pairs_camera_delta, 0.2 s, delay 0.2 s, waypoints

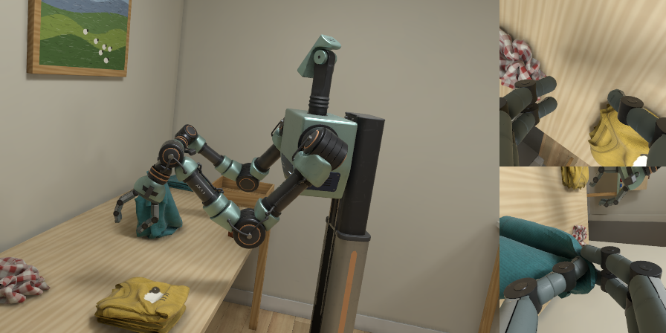R -316 -1 1703, -25 53 -81, 3 -83 -55, 0, tips 0 -3 142, 12 6 145, -12 6 145. L -343 161 1345, -53 84 13, 85 50 18, 51, tips 0 34 146, 12 -34 147, -12 -34 147. Base. Camera 646, 12 -97 -19

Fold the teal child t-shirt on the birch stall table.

R: position x=+4 y=+58 z=-29 rotation rx=+2.5 ry=-1.5 rz=-0.9 thumb thumb_x=+0 thumb_y=+17 thumb_z=-11 index index_x=+0 index_y=-17 index_z=-9 middle middle_x=+0 middle_y=-17 middle_z=-9 | L: position x=+0 y=+0 z=+0 rotation rx=+0.3 ry=+0.4 rz=-0.3 grip=-1 thumb thumb_x=+0 thumb_y=+1 thumb_z=+0 index index_x=+0 index_y=+0 index_z=+0 middle middle_x=+0 middle_y=+0 middle_z=+0 | base forward=+0 left=+1 turn_left=+0.0
